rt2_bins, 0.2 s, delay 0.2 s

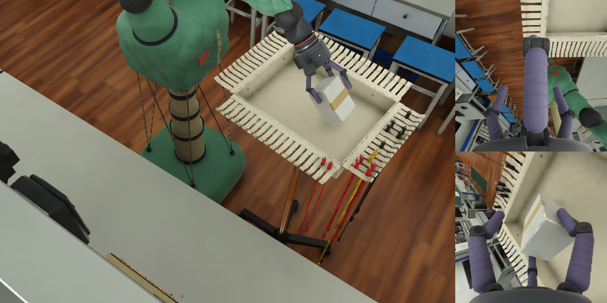R 704 -122 451, 73 -6 -68, -41 -84 -36, 92. L 483 108 625, 0 0 -100, 33 -94 0, 102. Camera 911 -945 1312, -32 46 -82, 82 57 0

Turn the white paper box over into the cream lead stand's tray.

0 128 128 128 128 128 128 36 128 128 128 128 128 128 0
